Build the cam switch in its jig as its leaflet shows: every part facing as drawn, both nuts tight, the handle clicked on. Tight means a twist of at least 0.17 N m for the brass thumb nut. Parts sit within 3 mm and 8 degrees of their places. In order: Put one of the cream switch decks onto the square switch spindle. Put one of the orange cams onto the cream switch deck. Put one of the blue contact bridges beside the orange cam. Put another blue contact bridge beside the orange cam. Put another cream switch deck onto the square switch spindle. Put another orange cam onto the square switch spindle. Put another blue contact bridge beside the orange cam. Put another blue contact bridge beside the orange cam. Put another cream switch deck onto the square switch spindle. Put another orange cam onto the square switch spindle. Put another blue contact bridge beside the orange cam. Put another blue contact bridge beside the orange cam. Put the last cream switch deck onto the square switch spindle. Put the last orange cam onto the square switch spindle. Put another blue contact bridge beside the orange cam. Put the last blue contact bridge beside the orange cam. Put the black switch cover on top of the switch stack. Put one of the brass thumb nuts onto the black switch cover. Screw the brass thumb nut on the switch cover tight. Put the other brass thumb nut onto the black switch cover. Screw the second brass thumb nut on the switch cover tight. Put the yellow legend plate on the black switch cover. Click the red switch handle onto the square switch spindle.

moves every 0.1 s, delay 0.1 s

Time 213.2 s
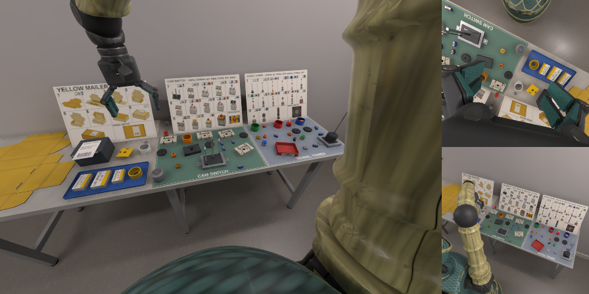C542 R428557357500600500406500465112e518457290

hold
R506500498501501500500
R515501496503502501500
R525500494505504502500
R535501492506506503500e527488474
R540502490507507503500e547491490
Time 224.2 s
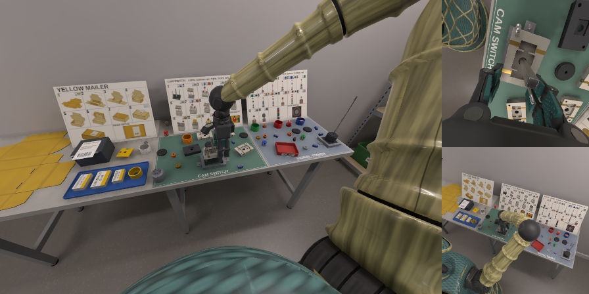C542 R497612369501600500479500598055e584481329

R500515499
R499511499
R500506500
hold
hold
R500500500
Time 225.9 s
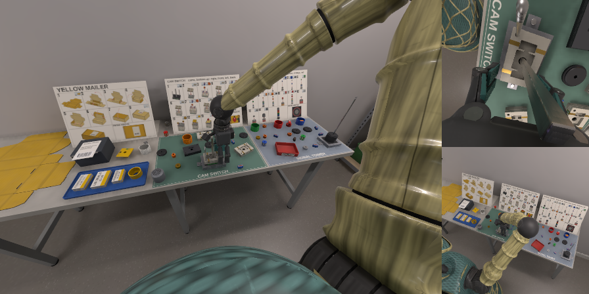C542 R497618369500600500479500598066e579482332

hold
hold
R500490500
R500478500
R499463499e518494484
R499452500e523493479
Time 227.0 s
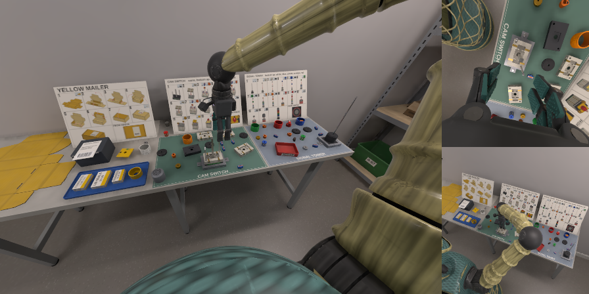C542 R496585370499600500475500597066e592476318

R472497504500474500500e487510521
R463508505500465500500e479515532
R457512506500458500500e475519538
R455513505500455500500e472521539
R454513506500454501500e470523538
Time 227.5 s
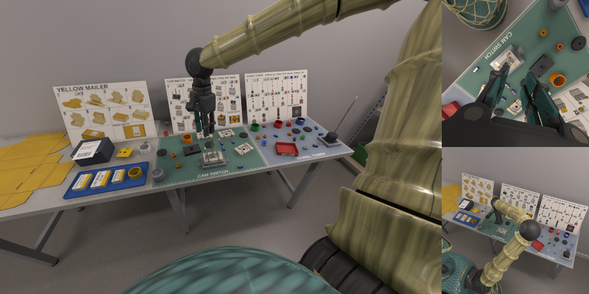C542 R478585372501600500423501564033e584482331

R454513506500455501500e469523535
R454514506500455501500e467525533
R453514506500455501500e467526531
R454514506500455501500e466526529
R457520506501458501500e466527526
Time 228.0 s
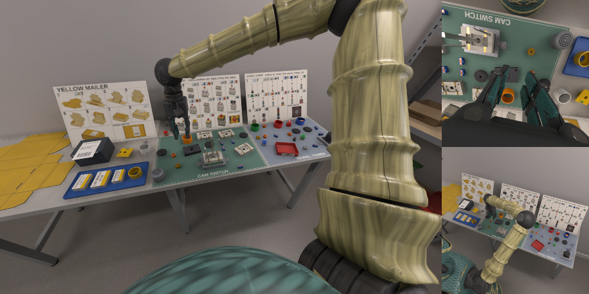C542 R453592376501600499401501483033e565495350

R462527505501463501500e468528524
R473533503500473501500e475525519
R485534501500484501500e484520514
R493528500500493501500e491514509
R498519500501498501500e496508505
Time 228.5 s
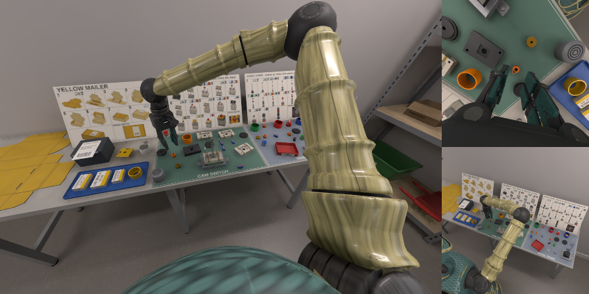C542 R437608378501600499423500436033e549509362

R500509500
R500502500
hold
hold
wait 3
R499506500500494500494
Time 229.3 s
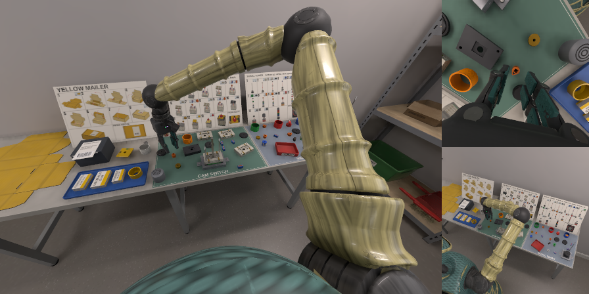C542 R437612378500600500424500435033e548511363

R498513501499489500500
R498519502499491500500
R498520501500495500500
R499517499e497509505
R500513499
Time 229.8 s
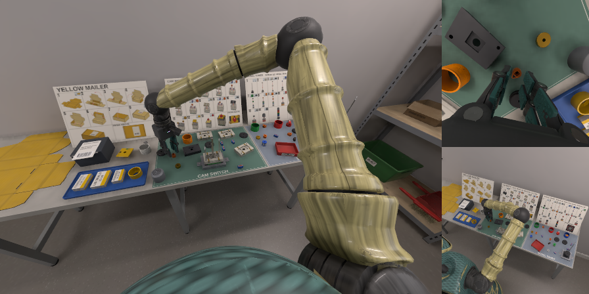C542 R436620379500600500433500426027e546515366

R500508500
hold
hold
R500499500500500500482
hold
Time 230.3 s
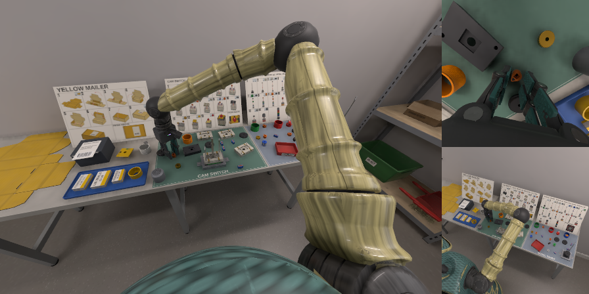C542 R436623379500600500433500426027e546517367

hold
hold
hold
hold
R500490500
R500479500
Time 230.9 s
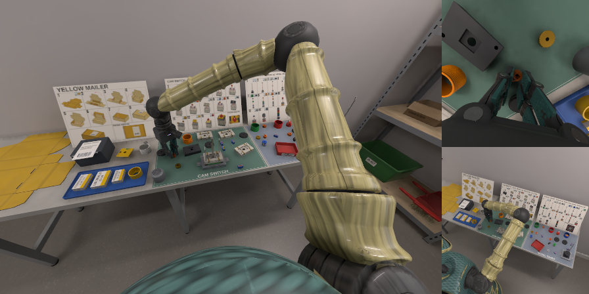C542 R436622379500600499433500426018e546517367

R502465499500501500500e510486492
R505456499500505500500e515483490
R517454499500515500500e523476485
R530458497500526500500e531472480
R541468495499535499500e538473477
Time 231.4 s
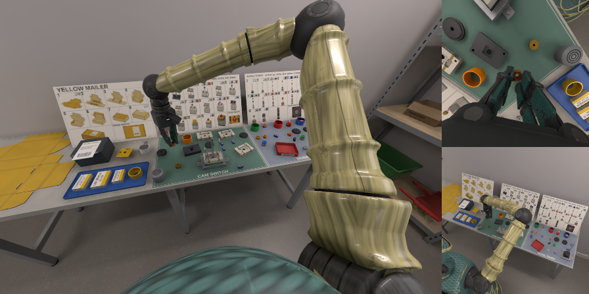C542 R442602378499600500421500438018e553508361

R547478495499540499500e540475475
R548483495499542499500e540476473
R549483494499543499500e540477470
R550483494500543499500e539478468
R549484494500542499500e537480467
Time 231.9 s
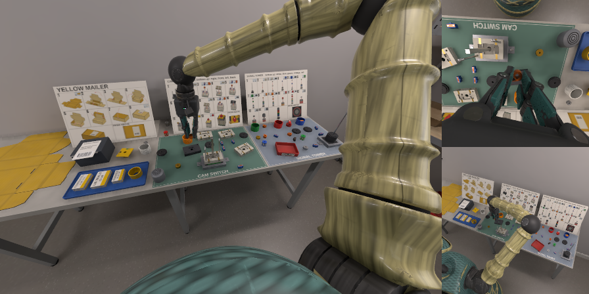C542 R468589375499600500401499511018e576494346

R545485495499539499500e533483468
R540486496499535498500e528486471
R532490496499529498500e522489476
R525496497500522499500e516492482
R515504498500514499500
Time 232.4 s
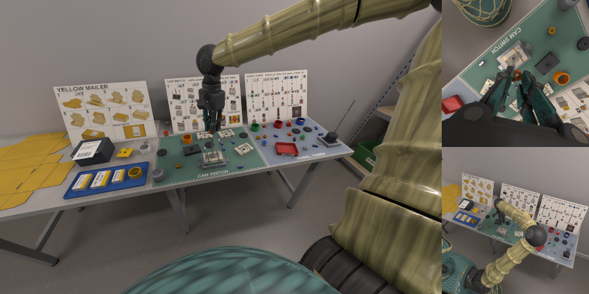C542 R489582372499600500428500569018e594486330

R507509499500507499500
R502507500
hold
hold
R500500500
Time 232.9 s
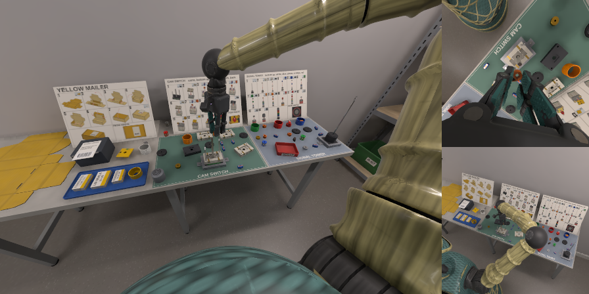C542 R493585372500600500435500576018e595485327

hold
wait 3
R495500496500501500500
R492501493
R491501493500501500500
R493500494
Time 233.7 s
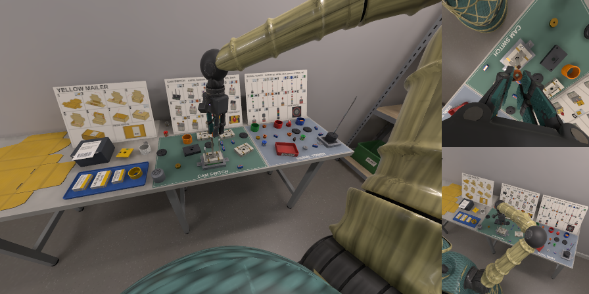C542 R491585370500600500436500577018e594484327

R497501497
R499502499
R500505500e502505504
R500506500e502505504
R500504500e501502502
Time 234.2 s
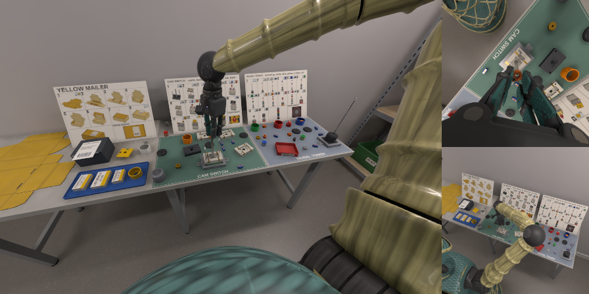C542 R489587369500600500436500577018e592483328

Re500500501
hold
hold
R500510500
R500520499
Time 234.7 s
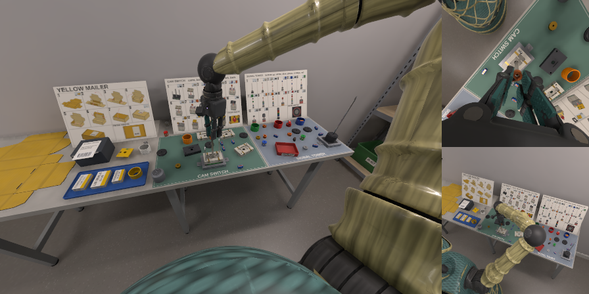C542 R489588369500600500436500577018e593484328

R500530500500500500500
R500532500e492508513
R500532499e492509514
R500532500e491508513
R500526500e492506511
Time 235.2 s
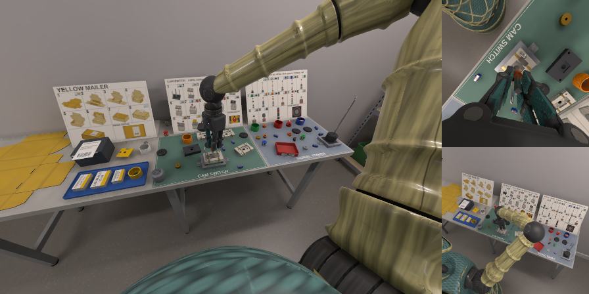C542 R489604369500600500436500577018e588487334

R500520499
R500515499
R500511499
R500505499
hold
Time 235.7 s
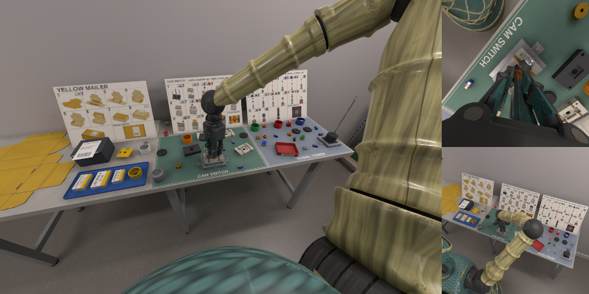C542 R489614369500600500436500577018e584489338

R500500500
hold
hold
R500500500500500500515
R500500500500500500509
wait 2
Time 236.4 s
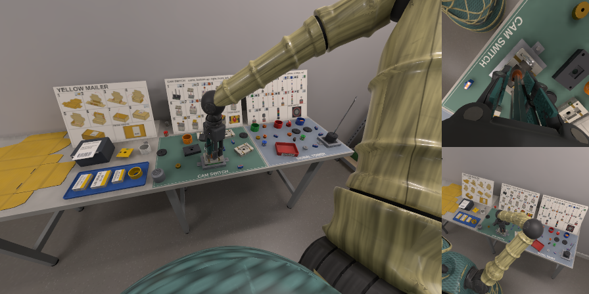C542 R489614369500600500436500577033e584489338

hold
hold
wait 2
R500490500
R500477500e511497491
R500462499e516495486
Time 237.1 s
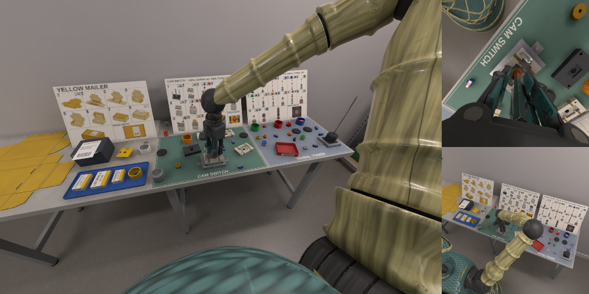C542 R489611369500600500436500577027e584488337

R500453500e516491482
R499449500e514489481
R500451501e512491482
R507462505e514496486
R516474510499500500511e518502490
